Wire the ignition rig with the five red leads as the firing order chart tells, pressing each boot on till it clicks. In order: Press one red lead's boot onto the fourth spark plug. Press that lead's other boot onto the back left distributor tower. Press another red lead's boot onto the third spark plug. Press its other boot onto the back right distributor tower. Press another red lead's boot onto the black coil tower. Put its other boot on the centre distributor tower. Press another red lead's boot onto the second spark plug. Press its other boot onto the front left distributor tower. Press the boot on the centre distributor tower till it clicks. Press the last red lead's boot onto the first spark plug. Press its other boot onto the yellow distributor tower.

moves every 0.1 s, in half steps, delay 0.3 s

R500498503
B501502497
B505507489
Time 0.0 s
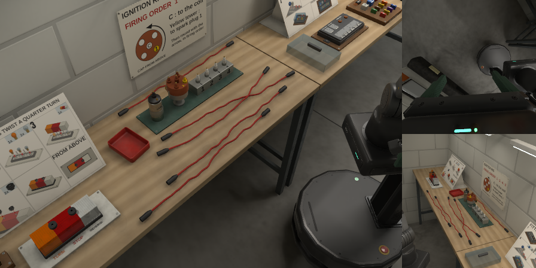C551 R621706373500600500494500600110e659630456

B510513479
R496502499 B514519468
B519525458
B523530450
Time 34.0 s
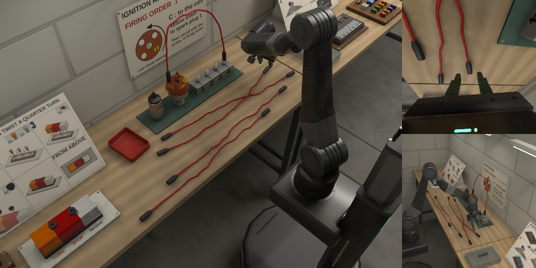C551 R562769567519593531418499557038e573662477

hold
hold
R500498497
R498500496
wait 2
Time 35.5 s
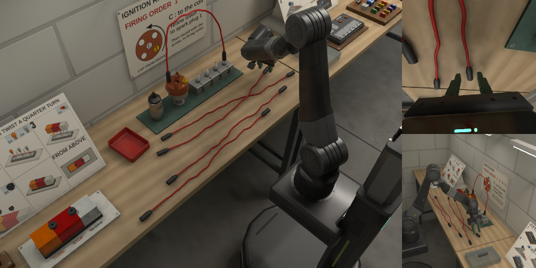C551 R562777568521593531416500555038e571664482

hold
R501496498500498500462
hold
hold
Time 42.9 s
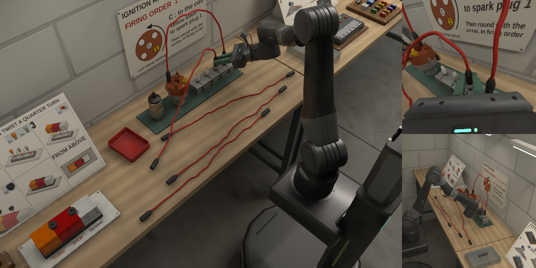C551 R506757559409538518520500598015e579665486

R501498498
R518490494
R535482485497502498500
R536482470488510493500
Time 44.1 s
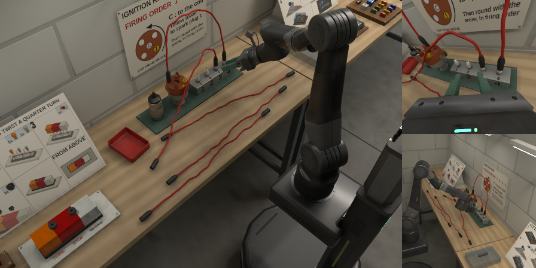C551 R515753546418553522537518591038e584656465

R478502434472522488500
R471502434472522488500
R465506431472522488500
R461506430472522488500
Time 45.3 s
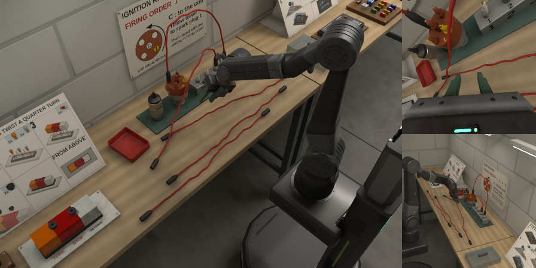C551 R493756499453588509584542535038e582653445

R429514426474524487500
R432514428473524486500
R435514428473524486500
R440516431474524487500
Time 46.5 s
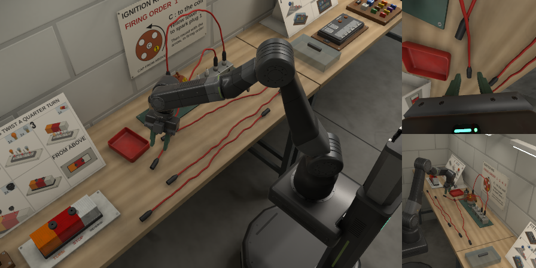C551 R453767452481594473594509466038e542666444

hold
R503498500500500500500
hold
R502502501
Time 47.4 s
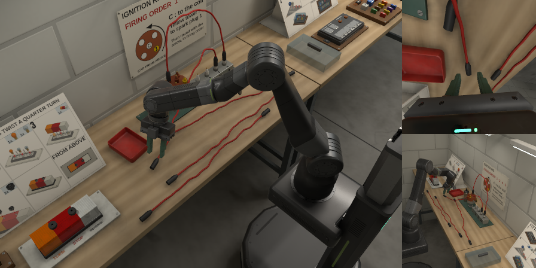C551 R451771448485593466591500459038e537669445

R499524492500500500500
R502512494
hold
hold
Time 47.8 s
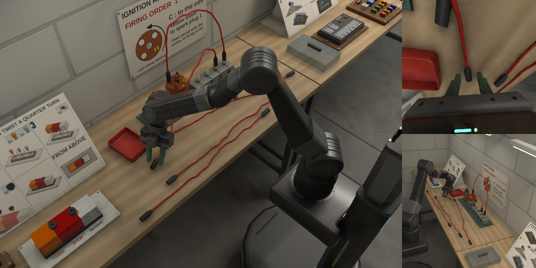C551 R449778445485593465591500460038e533672444

R502498501500500500462
hold
hold
hold
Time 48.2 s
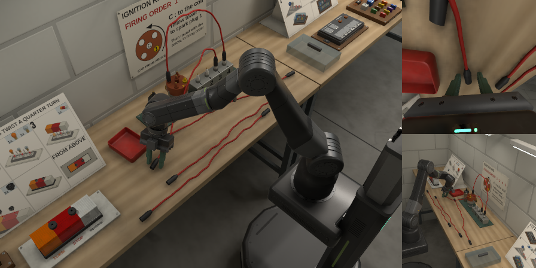C551 R449781444485593466591500459038e532673444

hold
hold
hold
hold
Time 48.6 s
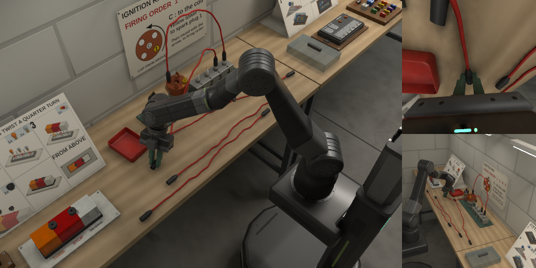C551 R449781445485593466591500459015e532673444

hold
hold
R504496501
R506496502
hold
R502498501
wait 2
R503484502503498502500
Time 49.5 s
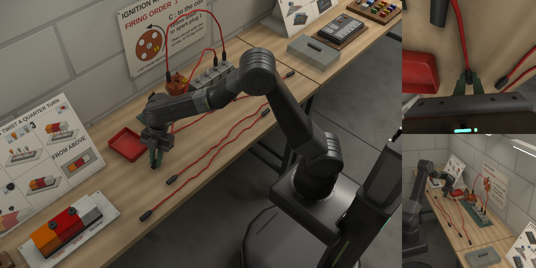C551 R449780445485593466591500459015e532672444

R503470505507496508500
R502466507513490513500
R500468510519486518500
R498470516522484520500
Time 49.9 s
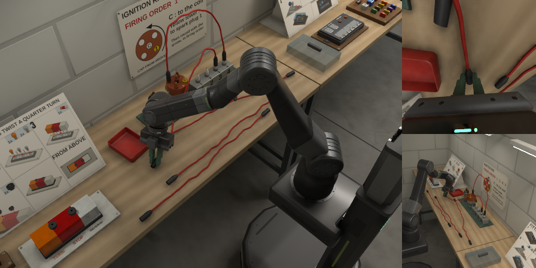C551 R449779445485593466592500460015e533672444

R498468522524482521500
R499464524527480521500
R497462526527480521500
R498460529524480521500
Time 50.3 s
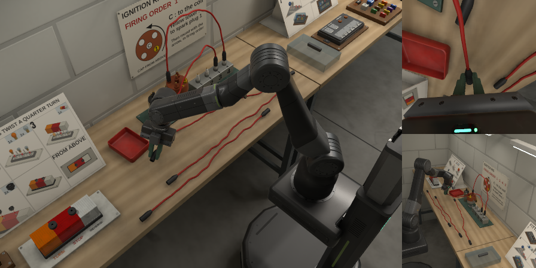C551 R449772448474594478594519472015e540668442

R498458534522480520500
R499456537523478519500
R500456538525478520500
R503454541525478520500
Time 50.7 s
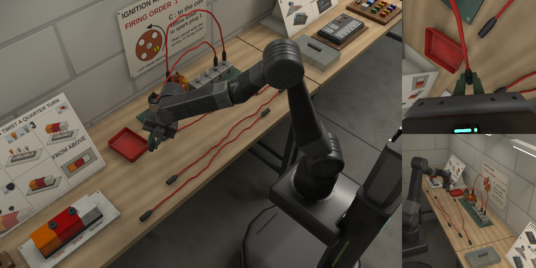C551 R448763454461592491592538493015e548663440

R508452542525478517500
R511452544525478517500
R514452547525478517500
R517452549524478514500
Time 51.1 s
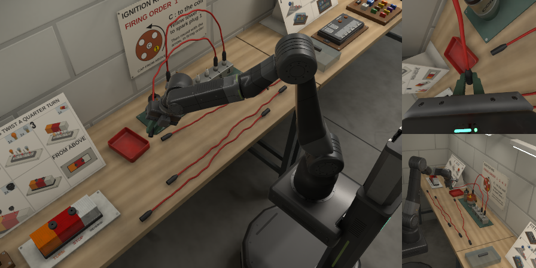C551 R447753463449586500585550517015e555660441

R519454551524478514500
R521458550526476516500
R526458551527476514500
R529460554528478512500
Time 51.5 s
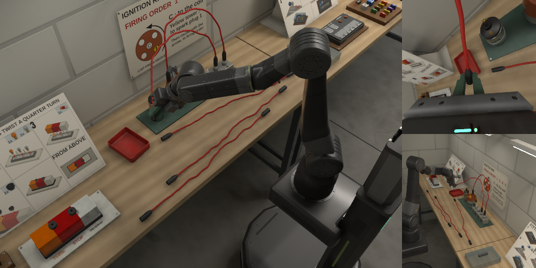C551 R450743474438579505573555541015e564657443

R529466556527480511500
R532470559528480510500
R533472562531480509500
R533476565533480511500
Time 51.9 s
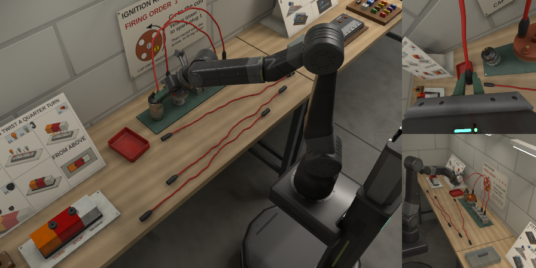C551 R455735484430571509560552561015e573655444

R532482569533482511500
R531488573533484511500
R530494575534486509500
R527502578535488510500
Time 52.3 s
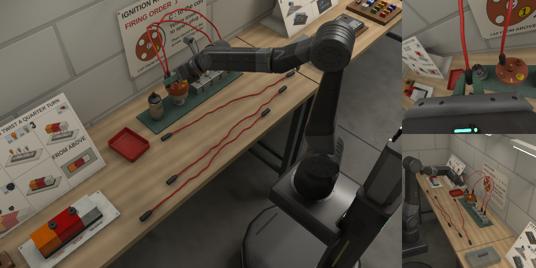C551 R461729498423563512545540580015e578654445

R525510578534490512500
R516522574533492511500
R506530566531496512500
R500532548525498510500
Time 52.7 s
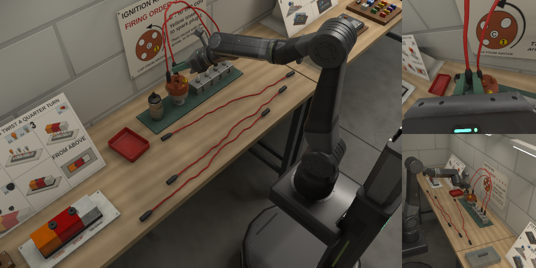C551 R468728517416550519532518593015e579654449

R494530526515500507500
R495518509508500503500
hold
hold
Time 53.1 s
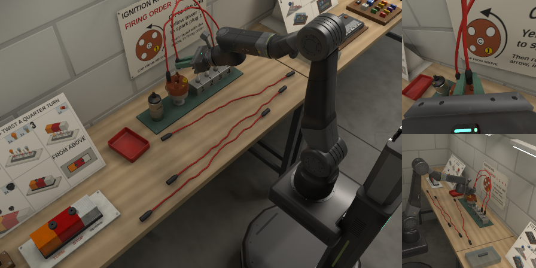C551 R469734529412540525529503596015e574656458

hold
hold
hold
R500498497
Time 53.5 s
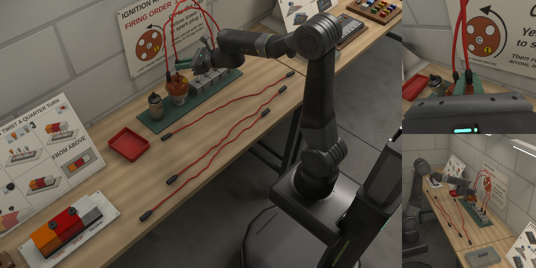C551 R469737531411538527529500596015e572657460

hold
hold
R501500498
hold
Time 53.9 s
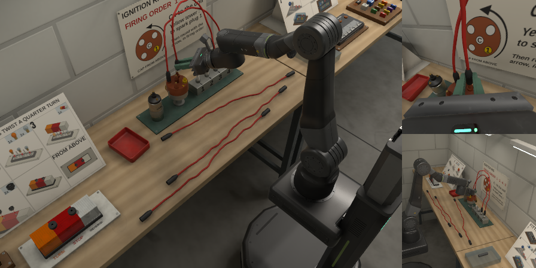C551 R468737530411538527529500596015e572657460

hold
R500508500
R500520500500498497500
R500524500
R501522498
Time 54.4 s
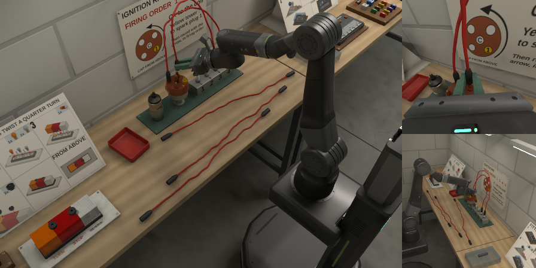C551 R468737530411538527529500596015e572657460

R501524498
R501530498
R504536498
R504542498
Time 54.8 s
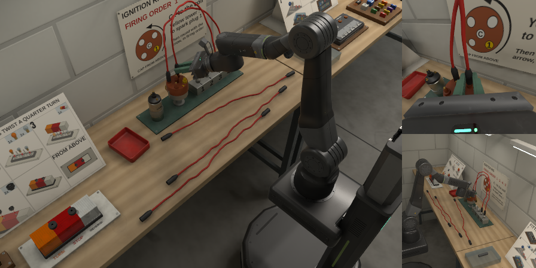C551 R468742530411538526528500596015e570658463

R504542498
R504536498
R504524498
R504512498
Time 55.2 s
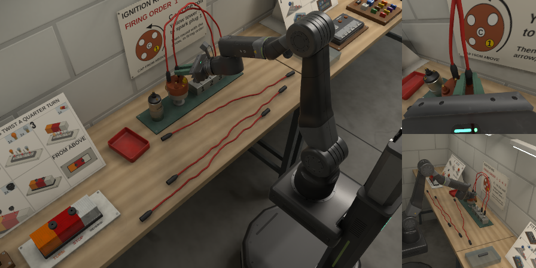C551 R468745530410535526528499596015e568659466

R504504498
R504498498
R504496498
hold
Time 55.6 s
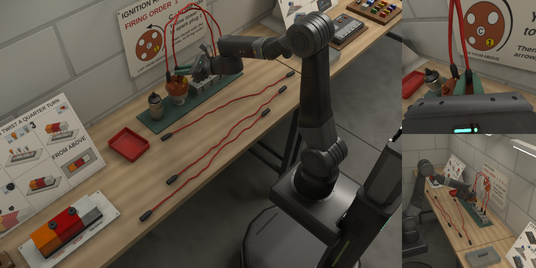C551 R467745530411537526528500596015e569659466

hold
R506496499498502499510
R506496499498502499509
hold
hold
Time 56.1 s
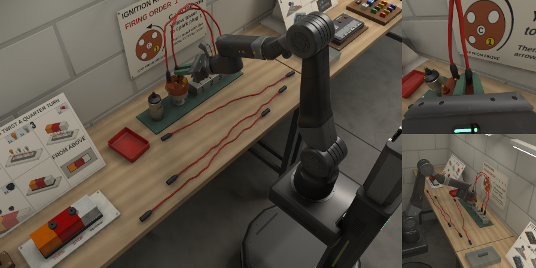C551 R467745530411539526528500596015e569659465

hold
hold
R511494496
R529484490
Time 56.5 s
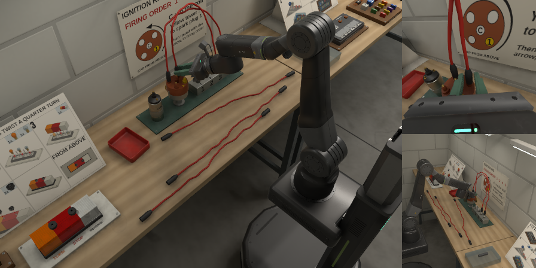C551 R468744531412539526529500596024e569659464

R536478487491502498500
R527480488478508495500
R515480491471514495500
R509478492467516497500
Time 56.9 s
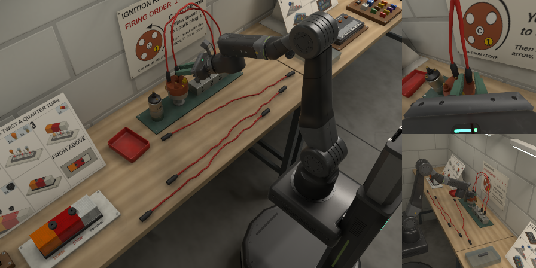C551 R471743530412539526529500596024e572658462

R506478489465516495514
R506480487465518495500
R502482484467520497500
R499486482468520498500
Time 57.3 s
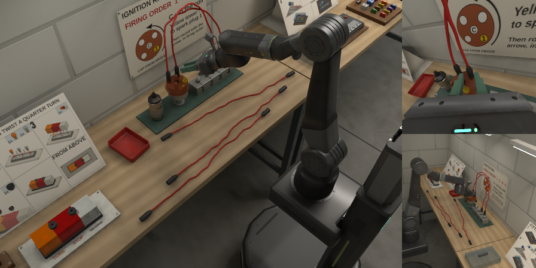C551 R475738528415547525537518591024e576655456

R499492479468520498500
R497494478468522498500
R497498475470524499500
R497502472470524499500
